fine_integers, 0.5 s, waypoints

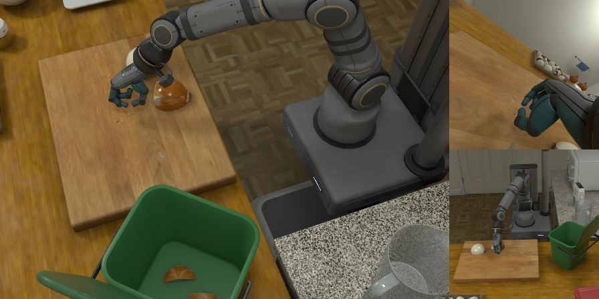R 533 -139 964, 4 14 -99, 95 -32 -1, 0, tips 14 30 90, 16 49 92, 5 36 60. Camera 563 587 1830, -18 -53 -83, -94 33 -1
53313,-13924,96363,-24756,-17748,-1667,21,1417,3000,8989,1575,4934,9161,500,3626,6023

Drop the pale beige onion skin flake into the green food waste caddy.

52741,-16651,96960,-24839,-15937,-3901,830,1508,2486,9047,1495,5337,9177,499,3694,6209
